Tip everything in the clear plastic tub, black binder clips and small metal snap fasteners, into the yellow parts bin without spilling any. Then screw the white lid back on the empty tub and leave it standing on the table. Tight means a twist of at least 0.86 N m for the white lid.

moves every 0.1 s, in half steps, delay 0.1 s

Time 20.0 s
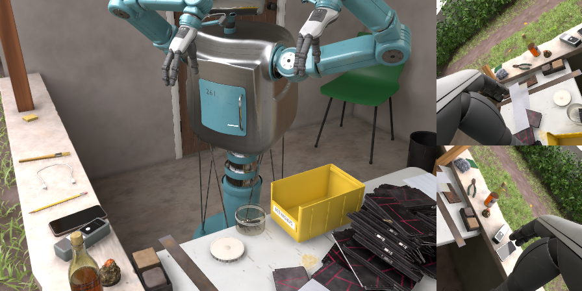C527 R472599550500600500444500417096t515488623i521606624m504606625e424557609 L554582517500600500557500582096t515512623i521394624m504394625e621580554

hold
Lt500501499i500498499
Lt500508497i500491496m500495498
L500500500t499515492i500485491m500486492
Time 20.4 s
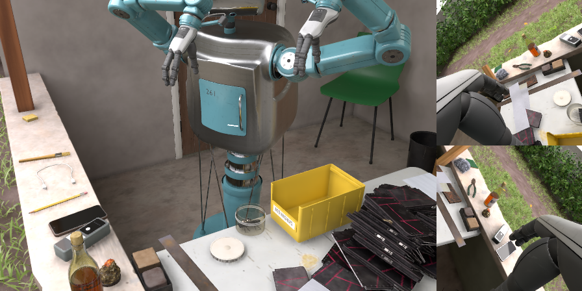C527 R472599550500600500444500417096t515488623i521606624m504606625e424557609 L554582516500600500557500582096t515512623i521394624m504394625e621580554

Lt500520487i500478485m500483488
Lt500517487m500484488
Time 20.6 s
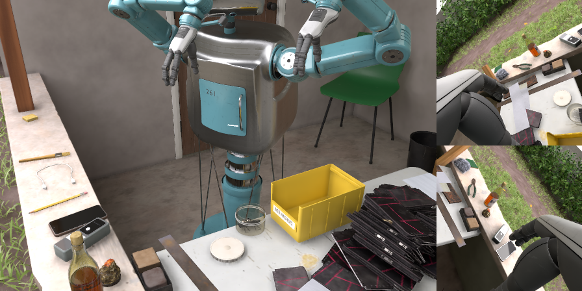C527 R472599550500600500444500417096t515488623i521606624m504606625e424557609 L554582516500600500557500582096t515519621i521389622m504389623e621580554

Lt499510491i500489490
Lt500506495i500494494m500492494
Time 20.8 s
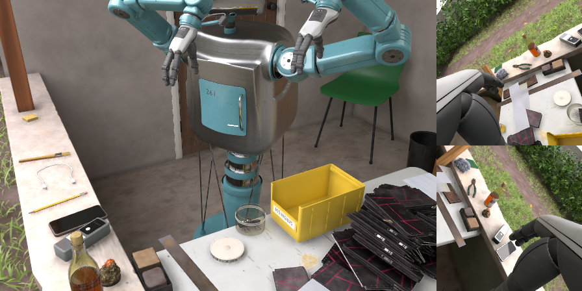C527 R472599550500600500444500417096t515488623i521606624m504606625e424557609 L554582516500600500557500582096t515530613i521376613m504378615e621580554

Lt500503497m500495496
Lt501501498i500499498
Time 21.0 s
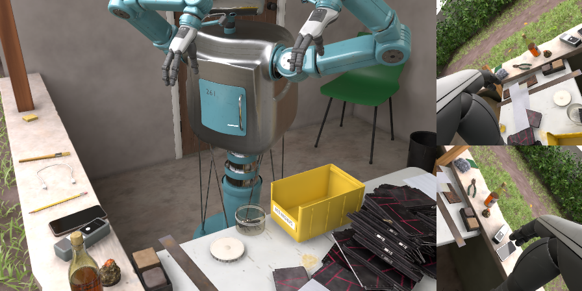C527 R472599550500600500444500417096t515488623i521606624m504606625e424557609 L554582516500600500557500582096t515535608i521372609m504374612e621580554

Lt500499500i500502501m500501501
L498508494t500492506i500509507m500508506
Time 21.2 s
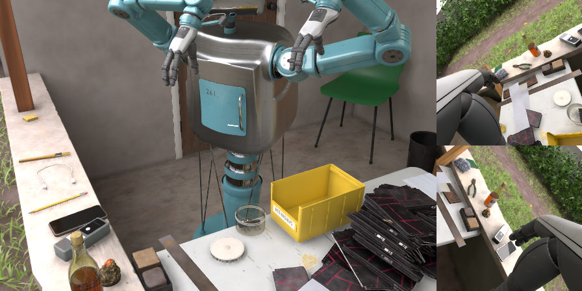C527 R472599550500600500444500417096t515488623i521606624m504606625e424557609 L554582516500600500557500582096t515537607i521370608m504370609e621580554

L499520486t500488510i500512510m500513510
L495540472t500489509i500512510m500512510
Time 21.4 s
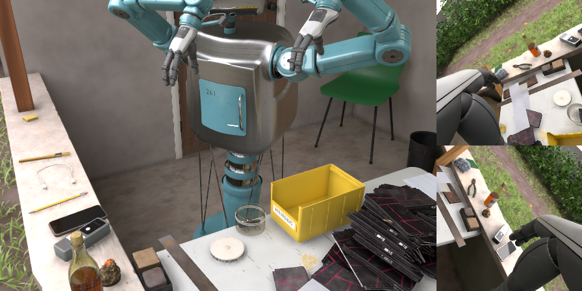C527 R472599550500600500444500417096t515488623i521606624m504606625e424557609 L554583516500600500557500583096t515535608i521373609m504372610e621580553

L492560458t500492506i500513508m500512508
L486578451500498498500t500494503i500507504m500505503
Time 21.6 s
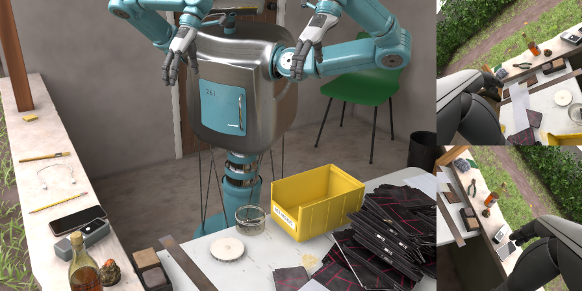C527 R472599550500600500444500417096t515488623i521606624m504606625e424557609 L554586513500600500557500582096t515527615i521381616m504381617e621584551

L480590449t500496502i500506503m500506503
L472596455498498496500t500496502m500503502
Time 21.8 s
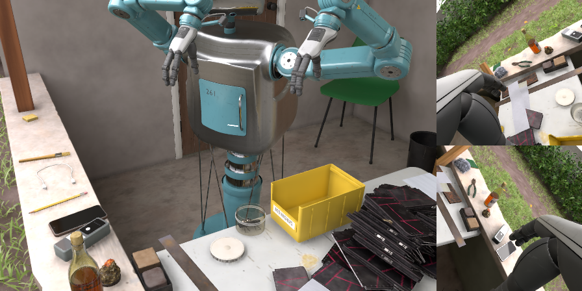C527 R472600550500600500444500417096t515488623i521606624m504606625e424557609 L552594508500600500556500583096t515523617i521388620m504386621e620590547

L467600461498496496500t500497502i500499500m500500501
L463600469498494496500t500495501i500508503m500505502
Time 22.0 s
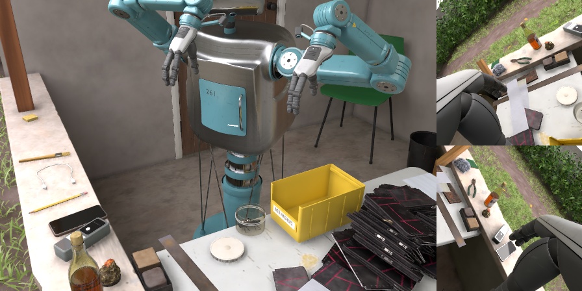C527 R472600550500600500444500417096t515488623i521606624m504606625e424557609 L550605503502600500556499583096t515520619i521389621m504388622e618599541

L457600476496492494500t500504498i500501500m500501500
L453600484496492492500t500497501i500502501m500502500e481528483
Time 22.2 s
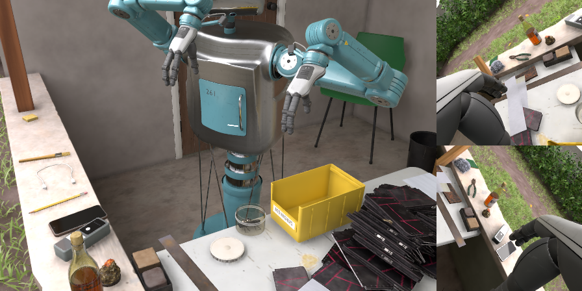C527 R472600550500600500444500417096t515488623i521606624m504606625e424557609 L546616500503600500554499584096t515518620i521390622m504388623e615608538

L448598494496490492500t500486504i500506502m500504500e461552469
L442596500496488490500t500498501i500498499m500499500e442574458
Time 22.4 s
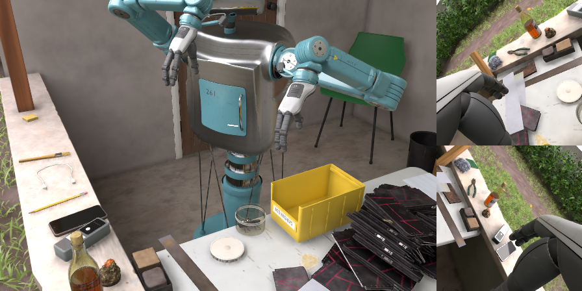C527 R472599550500600500444500417096t515488623i521606624m504606625e424557609 L541626498506600499551498586096t515519619i521392622m504390623e614610537

L440594508494486488500t500496501i500502500m500501500
L439592518495486486500t500507498i500494498m500497500
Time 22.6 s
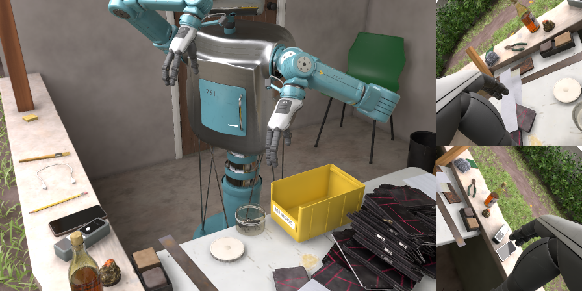C527 R472600550500600500444500417096t515488623i521606624m504606625e424557609 L535637498510599498547497588096t515510622i521395624m504392623e608618532

L439592524495482484500e417558467
L445584524493482482500e421534469
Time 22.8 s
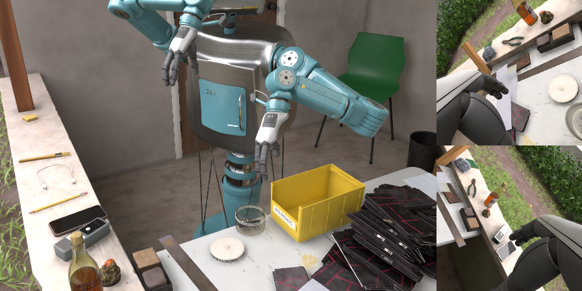C527 R472599550500600500444500417096t515488623i521606624m504606625e424557609 L529647499515599497542496591096t515513621i521393622m504391623e599627528

L453570522493482482500e427522473
L461560523495482484500e431512475
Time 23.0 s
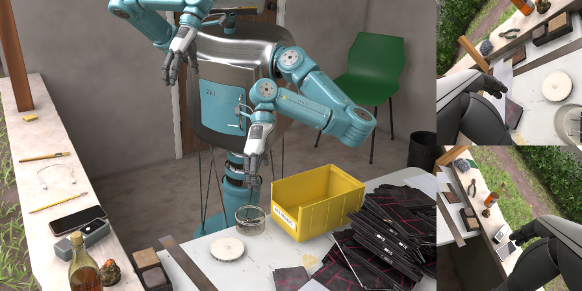C527 R472599550500600500444500417096t515488623i521606624m504606625e424557609 L523656502522597496535496593096t515516620i521390622m504390623e591631525

L465556523495482484500e435474466
L471552519495482482500e435442460
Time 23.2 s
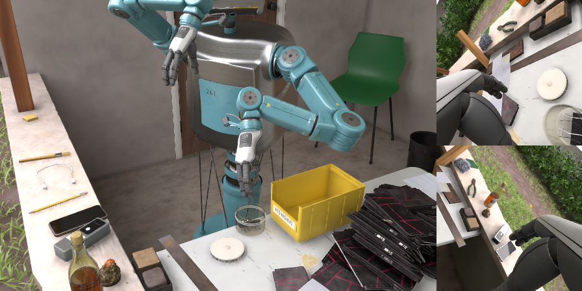C527 R472599550500600500444500417096t515488623i521606624m504606625e424557609 L519662504528596495529496596096t515517620i521389622m504390623e583632522

L479548515495482482500e431432463
L485546513495480480500e425438471
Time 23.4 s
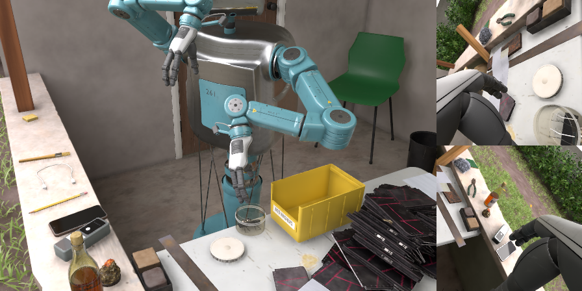C527 R472600550500600500444500417096t515488623i521606624m504606625e424557609 L516667506535594495522497598096t515517620i521389622m504390623e576626518

L492544510495478480500e421448479
L496532506495482484500e436466490
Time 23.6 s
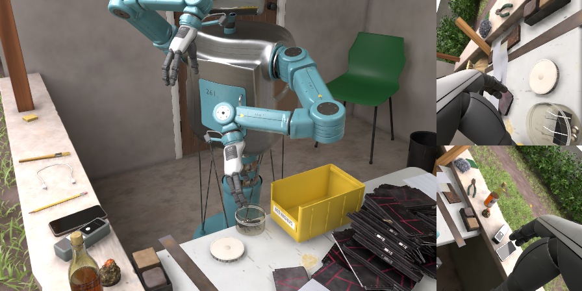C527 R472599550500600500444500417096t515488623i521606624m504606625e424557609 L514672508542591496515498599096t515517620i521389622m504390623e568620515

L502520502496488488500e460482497
L502510502498494494500e480492499
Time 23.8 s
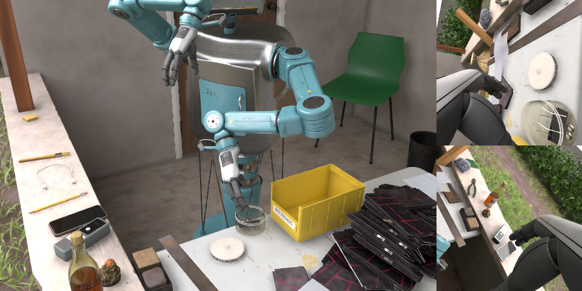C527 R472600550500600500444500417096t515488623i521606624m504606625e424557609 L514676508548588497507500600096t515517620i521389622m504390623e561616513

hold
hold
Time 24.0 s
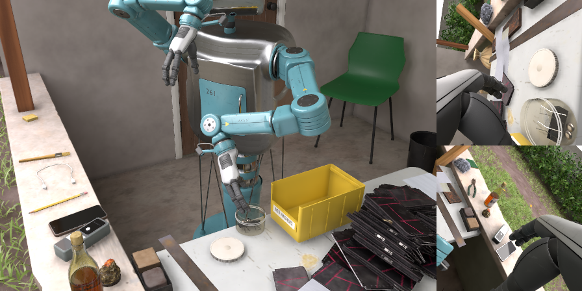C527 R472599550500600500444500417096t515488623i521606624m504606625e424557609 L514677509550586497504500600096t515517620i521389622m504390623e558615513

hold
L504512500
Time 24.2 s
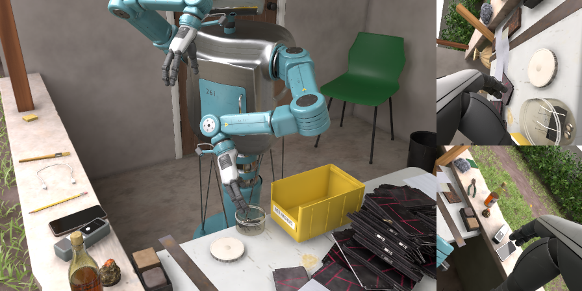C527 R472600550500600500444500417096t515488623i521606624m504606625e424557609 L514677509550586497504500600096t515517620i521389622m504390623e558615513

L508526498e500498500
L514544499e496492498
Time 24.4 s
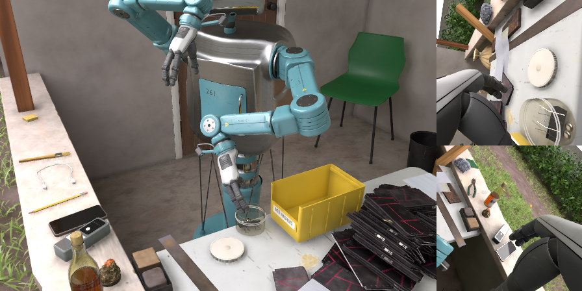C527 R472599550500600500444500417096t515488623i521606624m504606625e424557609 L514678509550586497505500600096t515517620i521389622m504390623e558615513

L516554499502500500500e490494500
L516554499e498504500
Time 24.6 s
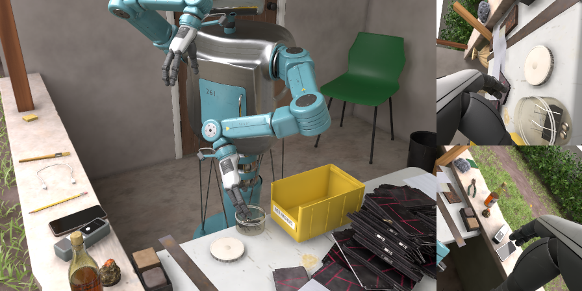C527 R472600550500600500444500417096t515488623i521606624m504606625e424557609 L516682508550586497505500600096t515517620i521389622m504390623e558614513

L514546499t500498501i500503502m500503501
L510538500t500496503i500505503m500505502
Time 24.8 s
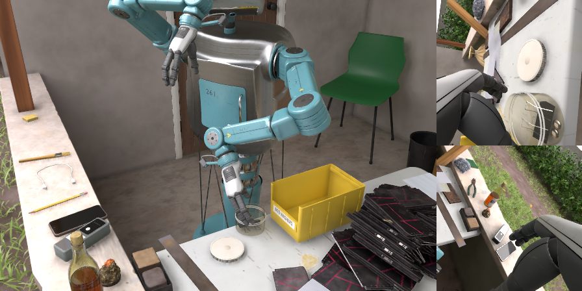C527 R472599550500600500444500417096t515488623i521606624m504606625e424557609 L518688508551586498505499600096t515517620i521389622m504390623e557615513

L506528500i500507503
L504514500t500496502i500506502m500504501
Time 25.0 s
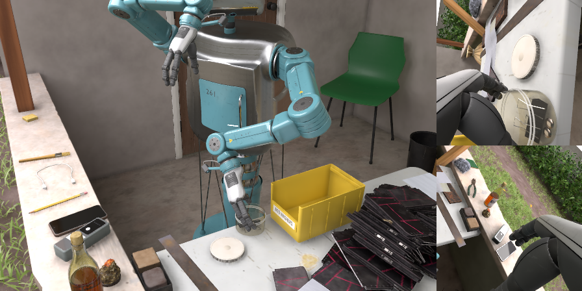C527 R472599550500600500444500417096t515488623i521606624m504606625e424557609 L519692508550586498504499600096t515516621i521391623m504392624e557617514

L502504500t500494502m500504501
Li500502501m500506501
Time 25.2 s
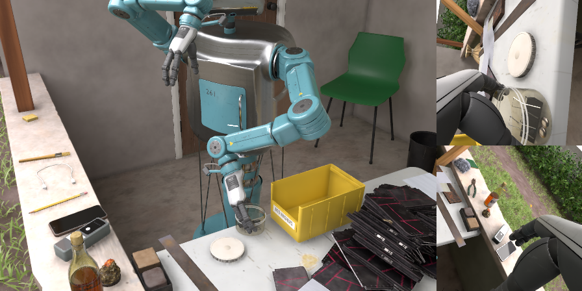C527 R472599550500600500444500417096t515488623i521606624m504606625e424557609 L519694508551586498505499600096t515513623i521396625m504394625e558618514

Lt500496501i500507500m500505500
Lt500496501m500504500
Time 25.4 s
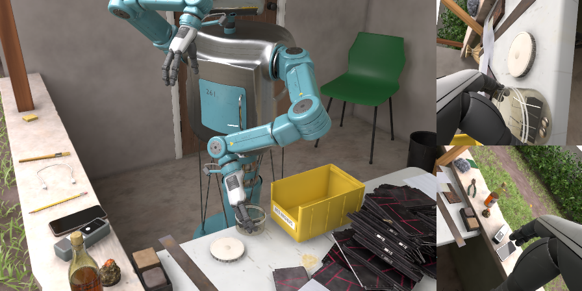C527 R472599550500600500444500417096t515488623i521606624m504606625e424557609 L519694508550586498505499600096t515510624i521397625m504397626e558618514

Lt500495501i500505500m500504500
Lt500495500i500505500m500505500
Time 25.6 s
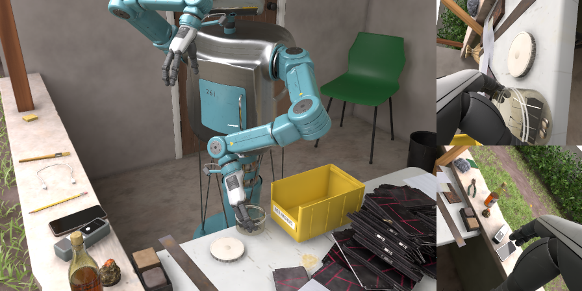C527 R472599550500600500444500417096t515488623i521606624m504606625e424557609 L519694508550586498505499600091t515508624i521403625m504400625e558618514

Lt500501500i500501500
Lm500504500
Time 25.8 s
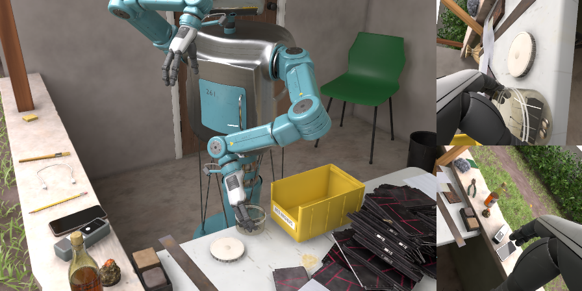C527 R472599550500600500444500417096t515488623i521606624m504606625e424557609 L519694508550586498505499600087t515505625i521404625m504403626e558618514

Li500499500m500505500
hold
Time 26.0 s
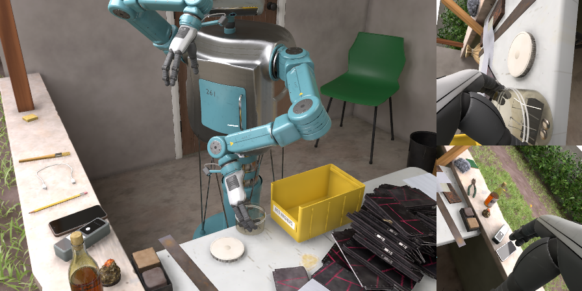C527 R472600550500600500444500417096t515488623i521606624m504606625e424557609 L519694508550586498505499600088t515508624i521404625m504405625e558618514

L500498500t500496501i500504501m500500499
L500492500t500487503i500509501m500502500
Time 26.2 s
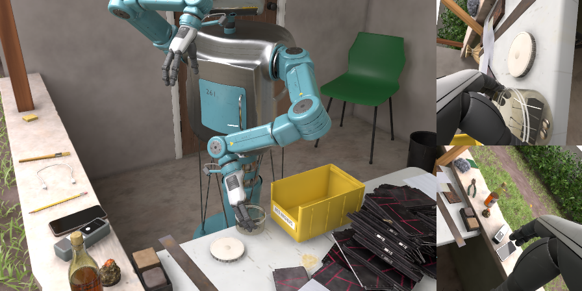C527 R472599550500600500444500417096t515488623i521606624m504606625e424557609 L519694508550586498505499600089t515509624i521404625m504407626e558618514

L500484500t500480503i500513501m500505500
L500478500t500479503i500514501m500507500
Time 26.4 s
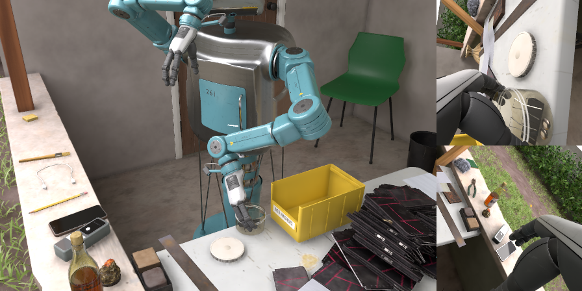C527 R472600550500600500444500417096t515488623i521606624m504606625e424557609 L519694508550586498505499600086t515506625i521405626m504406625e558618514

L500476500t500483502i499515501m500508500
L500484500i499515500m500509499
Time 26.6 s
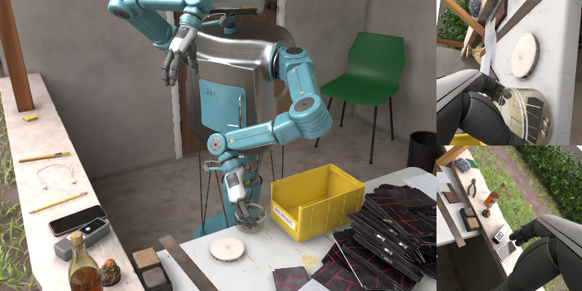C527 R472599550500600500444500417096t515488623i521606624m504606625e424557609 L519691508550586498505499600079t515500626i521406626m504407625e558616513

hold
L500498500
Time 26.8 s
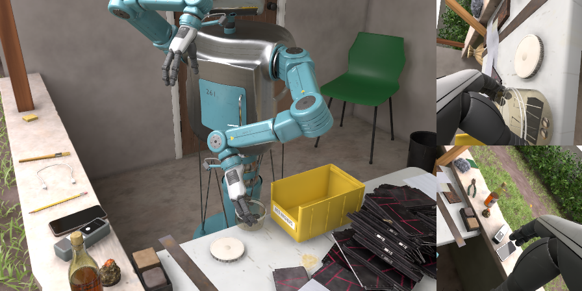C527 R472599550500600500444500417096t515488623i521606624m504606625e424557609 L519689508550586498505499600078t515500626i521407626m504407626e559616513

hold
hold
L500502502500498504500
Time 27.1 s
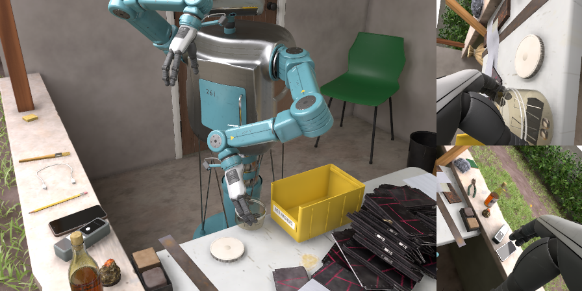C527 R472600550500600500444500417096t515488623i521606624m504606625e424557609 L519689508550586498505499600078t515501626i521408625m504408625e559615513

L500502502502496510500
L504502502505496520500
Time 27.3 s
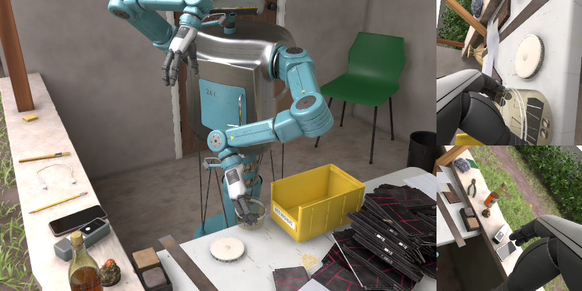C527 R472599550500600500444500417096t515488623i521606624m504606625e424557609 L519689508549587498504499600078t515501626i521408625m504408625e559616513

L508500500507494528500
L512496494507494534500e568486507
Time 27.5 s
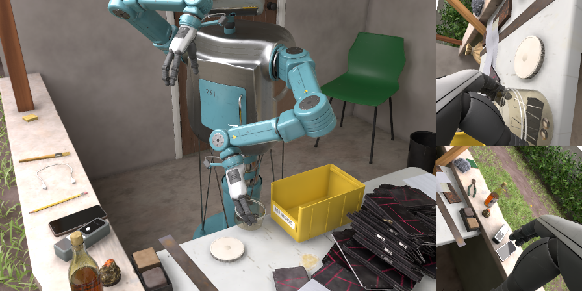C527 R472600550500600500444500417096t515488623i521606624m504606625e424557609 L519690509544590501503498600078t515501626i521408625m504408625e563615513

L512488490509492536500
L517480487509492536500
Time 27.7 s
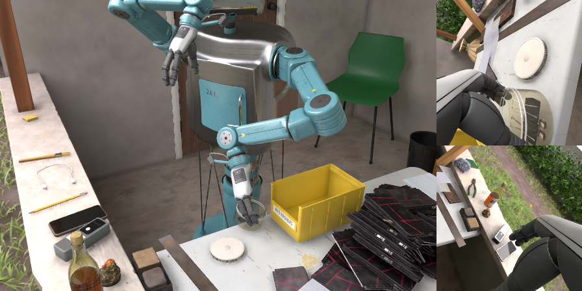C527 R472600550500600500444500417096t515488623i521606624m504606625e424557609 L520690509536593503501496600078t515501626i521408625m504408625e570614514

L521474483507492536500
L527466479507494538500
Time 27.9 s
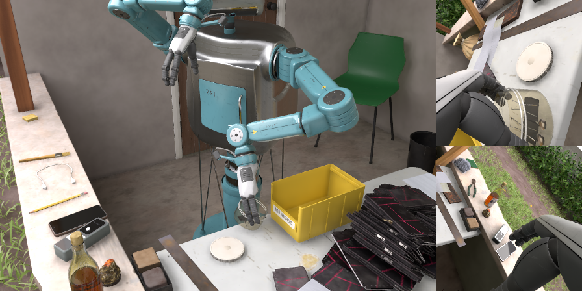C527 R472600550500600500444500417096t515488623i521606624m504606625e424557609 L521688507519598508498492600078t515501626i521408625m504408625e579612516

L529460477507494538500
L533456477507494538500
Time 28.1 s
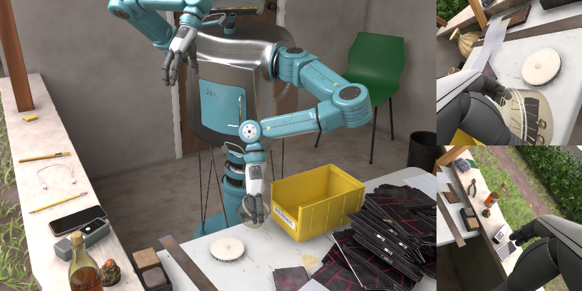C527 R472599550500600500444500417096t515488623i521606624m504606625e424557609 L523684505505599511497489599078t515501626i521408625m504408625e590611519

L535454477507494536500
L539452481505494538500i500513501m500506500
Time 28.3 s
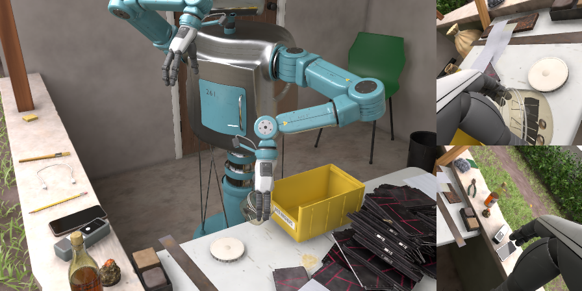C527 R472599550500600500444500417096t515488623i521606624m504606625e424557609 L526680503491599513497486599078t515501626i521408625m504408625e600609525

L543450486505494538500
L548450492505494538500
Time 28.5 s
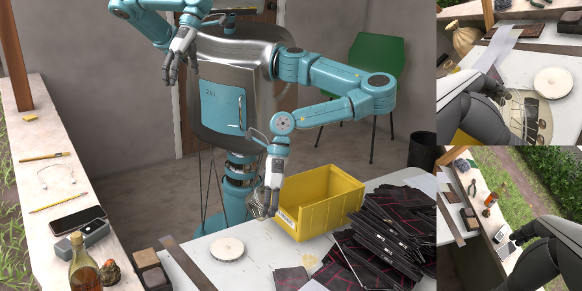C527 R472600550500600500444500417096t515488623i521606624m504606625e424557609 L529674501477596515497484599078t515501626i521408625m504408625e610607533

L550452500505494538500
L554456512505496538500
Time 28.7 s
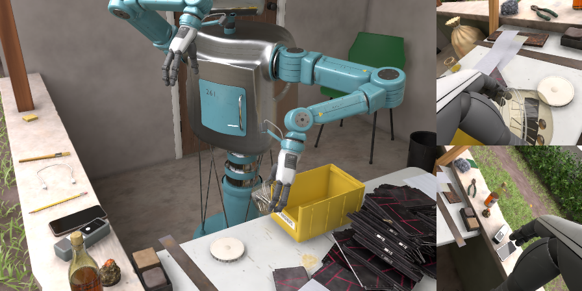C527 R472600550500600500444500417096t515488623i521606624m504606625e424557609 L534669500464592516497482598078t515501626i521407626m504408625e618606542

L555460524503496538500e556502612
L561468540503496538500e549502626
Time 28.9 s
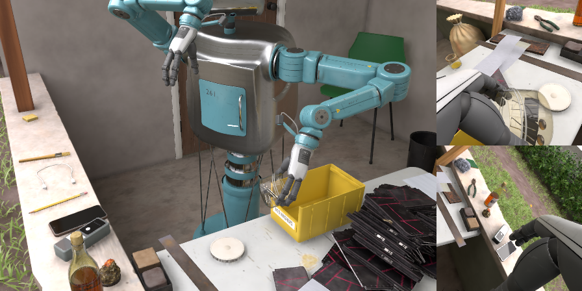C527 R472600550500600500444500417096t515488623i521606624m504606625e424557609 L539664501451585517498480598078t515501626i521407626m504408625e625606553

L562478556505496538500e539496634
L561488568505496536500e525496637
